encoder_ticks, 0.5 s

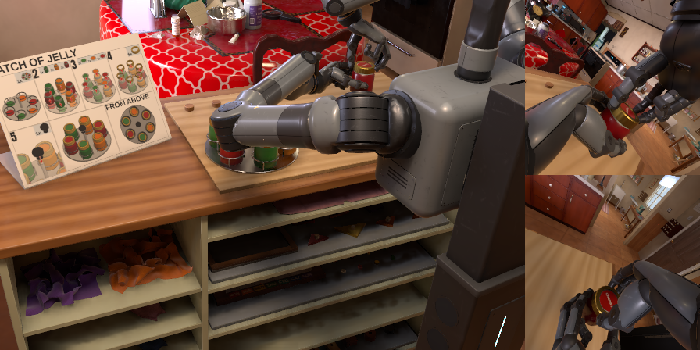R joints 128 40 -121 92 130 -100 172, 539 -147 224, 1 0 -100, -48 -88 -1, 50, tips 20 12 124, 27 80 125, 6 78 124, -14 43 56. L joints 58 41 -58 95 132 -27 20, 539 -142 180, -51 -83 -20, -85 52 0, 59, tips 16 -12 124, 27 -88 125, 6 -88 125, -14 -42 57. Torso joints 654. Base. Camera -694 875 870, 73 -42 -54, -48 -88 4
3508,2499,676,3097,3529,914,4004,50,20,12,124,27,80,125,6,78,124,-14,43,56,2711,2510,1388,3128,3544,1739,2280,59,16,-12,124,27,-88,125,6,-88,125,-14,-42,57,654,0,0,2048

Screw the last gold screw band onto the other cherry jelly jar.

3508,2499,676,3096,3530,913,4005,36,22,44,117,26,65,123,5,65,121,-14,43,56,2704,2723,1447,3210,3558,1652,2295,96,17,8,123,28,-103,125,6,-104,125,-13,-41,65,654,0,0,2048
